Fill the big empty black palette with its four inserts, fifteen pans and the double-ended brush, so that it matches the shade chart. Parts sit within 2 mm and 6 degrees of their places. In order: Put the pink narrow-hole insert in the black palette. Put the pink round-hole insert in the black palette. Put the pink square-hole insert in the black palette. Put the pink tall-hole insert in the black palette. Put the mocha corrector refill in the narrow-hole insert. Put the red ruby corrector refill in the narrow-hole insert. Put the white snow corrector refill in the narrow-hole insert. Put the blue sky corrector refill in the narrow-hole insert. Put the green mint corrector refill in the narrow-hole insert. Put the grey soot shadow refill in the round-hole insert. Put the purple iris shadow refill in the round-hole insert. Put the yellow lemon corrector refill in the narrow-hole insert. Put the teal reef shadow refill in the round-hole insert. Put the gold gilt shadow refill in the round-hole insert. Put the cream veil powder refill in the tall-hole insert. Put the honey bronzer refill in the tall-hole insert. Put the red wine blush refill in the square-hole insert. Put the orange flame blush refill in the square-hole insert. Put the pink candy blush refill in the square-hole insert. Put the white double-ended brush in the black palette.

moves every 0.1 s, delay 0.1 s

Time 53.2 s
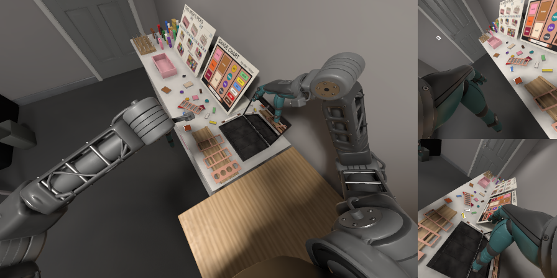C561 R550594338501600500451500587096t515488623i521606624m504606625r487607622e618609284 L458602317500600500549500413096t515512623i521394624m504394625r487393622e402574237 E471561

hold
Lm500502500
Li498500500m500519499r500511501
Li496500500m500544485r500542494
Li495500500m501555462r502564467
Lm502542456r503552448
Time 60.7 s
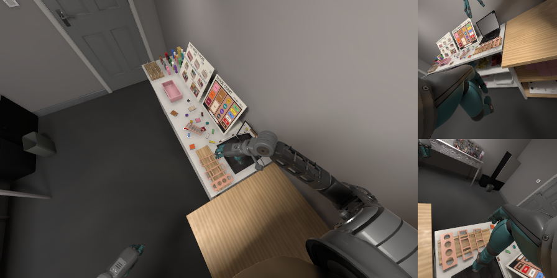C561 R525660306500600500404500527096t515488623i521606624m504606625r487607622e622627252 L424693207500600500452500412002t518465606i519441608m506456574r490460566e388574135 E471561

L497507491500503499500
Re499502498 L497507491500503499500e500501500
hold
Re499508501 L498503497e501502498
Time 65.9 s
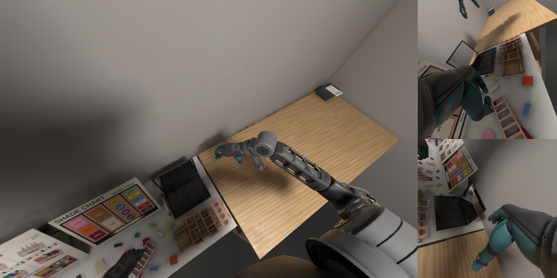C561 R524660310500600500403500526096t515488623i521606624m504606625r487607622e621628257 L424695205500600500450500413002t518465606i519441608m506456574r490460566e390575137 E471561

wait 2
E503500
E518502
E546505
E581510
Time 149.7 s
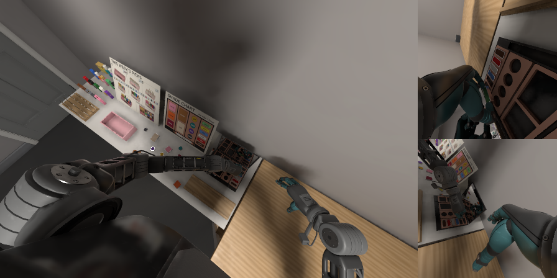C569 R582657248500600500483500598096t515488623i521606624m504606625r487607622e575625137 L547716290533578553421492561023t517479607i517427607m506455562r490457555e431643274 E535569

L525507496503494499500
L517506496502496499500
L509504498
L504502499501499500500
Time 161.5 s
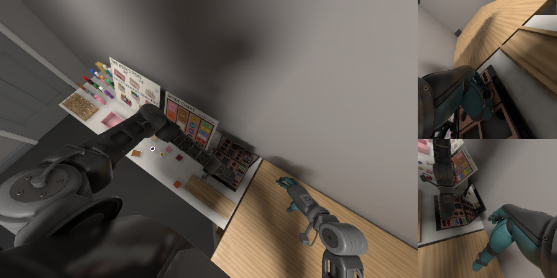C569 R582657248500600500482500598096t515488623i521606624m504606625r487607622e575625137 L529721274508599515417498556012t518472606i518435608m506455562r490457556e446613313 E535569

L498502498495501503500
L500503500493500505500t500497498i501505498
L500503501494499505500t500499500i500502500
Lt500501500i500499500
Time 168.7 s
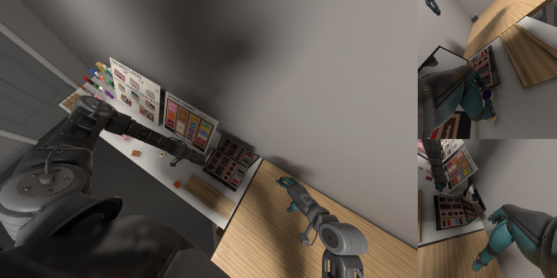C569 R582657248500600500483500598096t515488623i521606624m504606625r487607622e575625137 L496715293505599511407501537012t517472607i518435608m506455563r490457555e407604315 E535569

L563501480503510499500
L561503480503510499500
L557503482502509500500
L551504484502508500500
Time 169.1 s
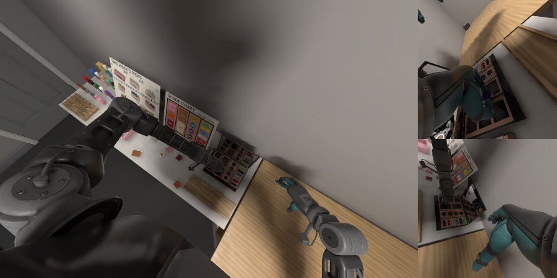C569 R582657248500600500483500598096t515488623i521606624m504606625r487607622e575625137 L518716286507599513412500548012t517472607i518435608m506455563r490457555e431609317 E535569

L542504487502507499500
L533505489502506499500
L522504493501504500500
L514503496
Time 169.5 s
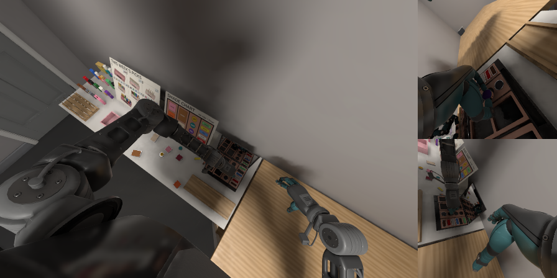C569 R582657248500600500483500598096t515488623i521606624m504606625r487607622e575625137 L532718282509598515417499555012t517472607i518435608m506455563r490457555e447609315 E535569

L507501498500501500500
hold
L500500500
hold
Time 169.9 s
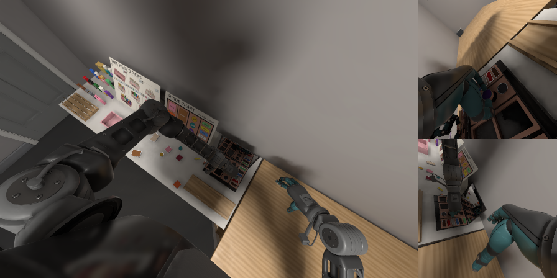C569 R582657248500600500482500598096t515488623i521606624m504606625r487607622e575625137 L534719281509598515417499556012t517472607i518435608m506455563r490457555e450609315 E535569

hold
hold
L500504500
L500507500499500501500
L500508500
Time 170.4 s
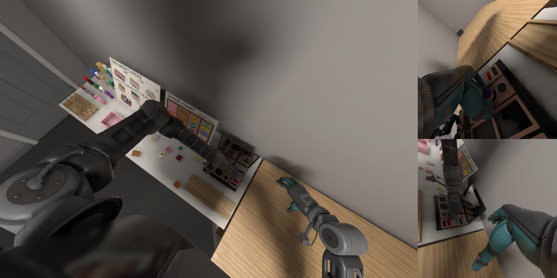C569 R582657248500600500482500598096t515488623i521606624m504606625r487607622e575625137 L533720281509599514417499556012t517472607i518435608m506455563r490457555e451610314 E535569

L500505501499500500500
L499503498
L498502497499500500500
L499503497496500503500
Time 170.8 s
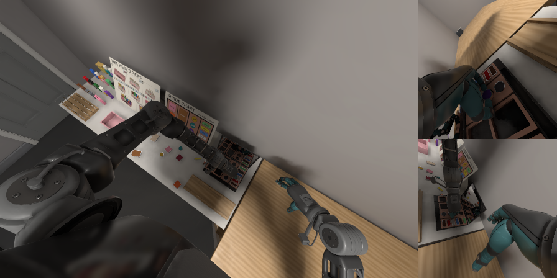C569 R582657248500600500482500598096t515488623i521606624m504606625r487607622e575625137 L533721281509599513417500556012t517472607i518436608m506455563r490457555e452610314 E535569

L499504499493500505500t500496499i501506498
L500503501494500505500t500499500i500502500
Lt500501500i500499501
L499503501t500503500i500497501
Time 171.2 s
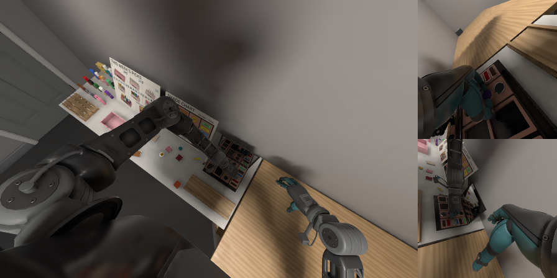C569 R582657248500600500482500598096t515488623i521606624m504606625r487607622e575625137 L533722280504600506417500556013t517473607i518435607m506455563r490457555e463602315 E535569

Lt499504500i499495501
Li499496501
L499502500t500503500i499496501
Lt500502500i499496501
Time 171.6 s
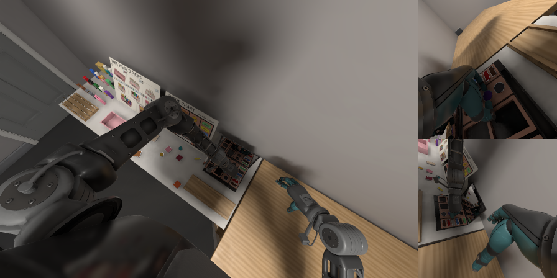C569 R582657248500600500483500598096t515488623i521606624m504606625r487607622e575625137 L533722281504600506417500556017t517476606i517433607m506455563r490457555e463602315 E535569

L499501500i499496502
L500496500i499496502
L500492500t500501501i499496503
L501492500t500499500i499497501m500500501r500500501
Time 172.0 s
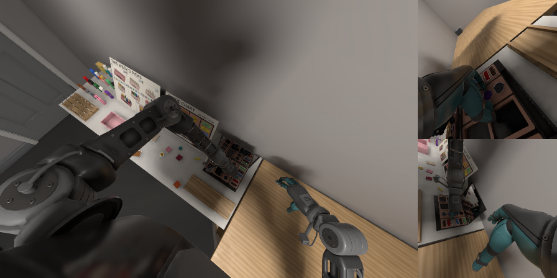C569 R582657248500600500483500598096t515488623i521606624m504606625r487607622e575625137 L533720281504600506417499556020t517477607i517429609m506455563r490457555e462601315 E535569

Li500500499m500501505r500502505
Li500502499m500502507r500503506
Lm500502508r500503507
Lm500500506r500501506
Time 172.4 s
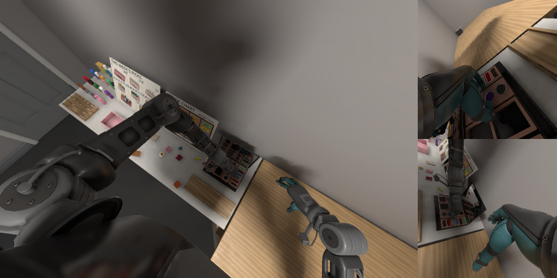C569 R582657248500600500482500598096t515488623i521606624m504606625r487607622e575625137 L533719281504600506417499556018t517476606i517430608m506457570r490460562e462601316 E535569

L494498503500498500500t499508501i499492500m500499504
L483494507499494500500i499491499
L467492514499489500500
L455491521498485500500m500500501
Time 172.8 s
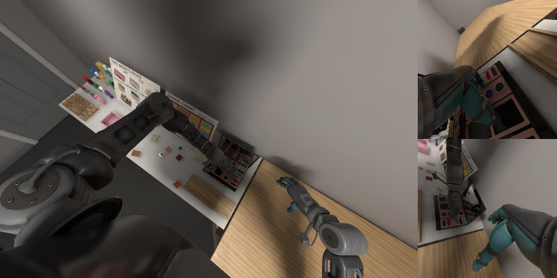C569 R582657248500600500482500598096t515488623i521606624m504606625r487607622e575625137 L527717283503600506413500549029t516483607i516422607m506456573r490460566e449604318 E535569

L447494526498482500500
L445497528498481500500
L444502527498481501500
L445505527497481501500
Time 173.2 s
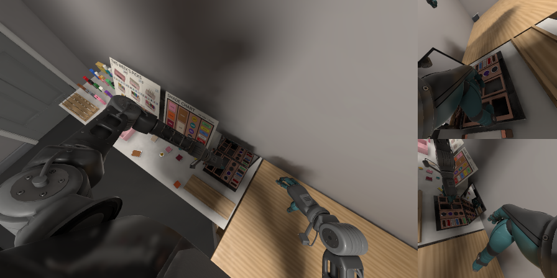C569 R582657248500600500482500598096t515488623i521606624m504606625r487607622e575625137 L502716295501600503403500523030t516484607i516422607m506456574r490460566e418607316 E535569

L449507525498482500500
L454509521498484500500
L465510516499488500500
L477510512499491500500
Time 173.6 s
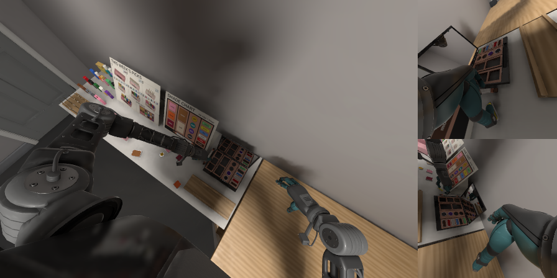C569 R582657248500600500483500598096t515488623i521606624m504606625r487607622e575625137 L486720303500600501400500503030t516484607i516422607m506456574r490460566e400607309 E535569

L487507506499495500500
L494504502
hold
hold
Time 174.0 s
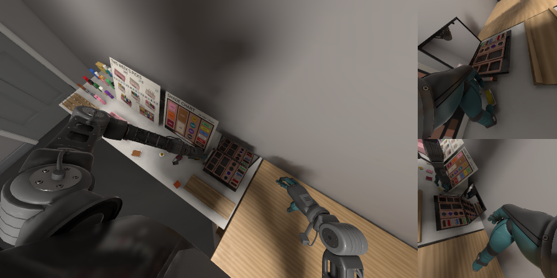C569 R582657248500600500482500598096t515488623i521606624m504606625r487607622e575625137 L483721304500600500400500500030t516484607i516422607m506456574r490460566e397608307 E535569

hold
L501504500501499500500
L500509500500498500500
L499510499500498500500
L500506501
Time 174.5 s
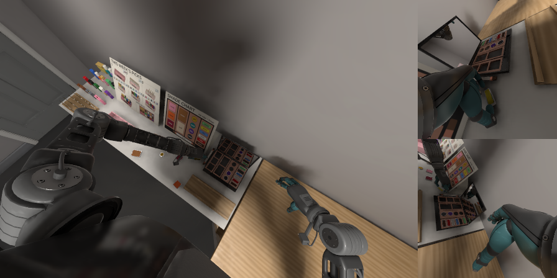C569 R582657248500600500483500598096t515488623i521606624m504606625r487607622e575625137 L483724304500600500400500498030t516484607i516422607m506456574r490460566e398610306 E535569

hold
hold
hold
L500501500t501496499i501505500
hold
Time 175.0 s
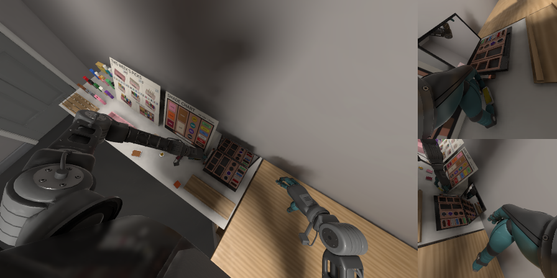C569 R582657248500600500482500598096t515488623i521606624m504606625r487607622e575625137 L483724304500600500400500498029t516484607i516422607m506456574r490460566e398610305 E535569

Lt501494499
Li500505500
Lt499500500i500501500
Lt500499500i500504499m500500498r500500499
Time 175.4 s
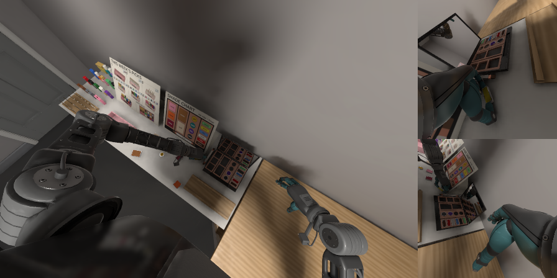C569 R582657248500600500482500598096t515488623i521606624m504606625r487607622e575625137 L483724304500600500400500498024t516481606i516426607m506456574r490460566e398610305 E535569

Lt500496499i501505498m500500497r500500497
Lt501494499m500500497
L500497500t501494499i501506499m500500497r500500497
L500491500m500500497r500500497
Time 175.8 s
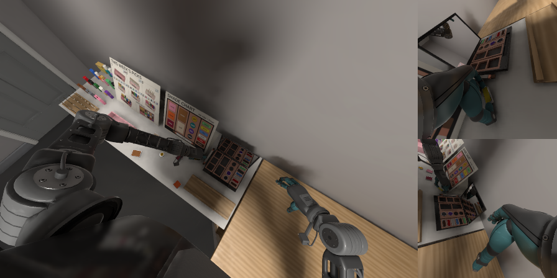C569 R582657248500600500482500598096t515488623i521606624m504606625r487607622e575625137 L483724304500600500400500498023t516480606i517427607m506456571r490460562e398610305 E535569

L506487498501502500500t500494499m500500497
L518487495502505500500t500493498i501506498m500500497r500499497
L533489489503509500500m500500497r500499497
L546489485505512501500
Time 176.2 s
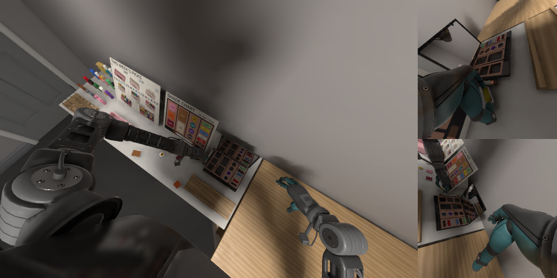C569 R582657248500600500483500598096t515488623i521606624m504606625r487607622e575625137 L492719301500600504400500506023t516479606i517427607m506456566r490459558e400609308 E535569

L554490482506514501500m500500497r500499498
L558492481507514501500e549509512
L558495482507514501500
L558496482507515501500i501507498m500499498r500499499
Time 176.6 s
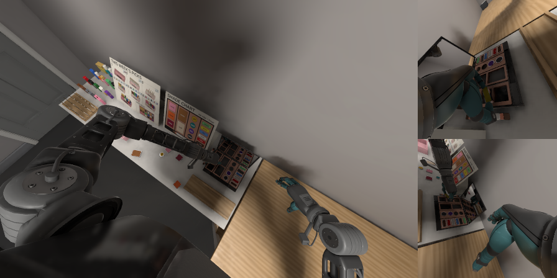C569 R582657248500600500482500598096t515488623i521606624m504606625r487607622e575625137 L512716295500599512403497523023t516479606i517427607m506456564r490458557e419613312 E535569

L557498481506515500500
L557500481506515500500
L554502482506514501500
L551503484506513501500
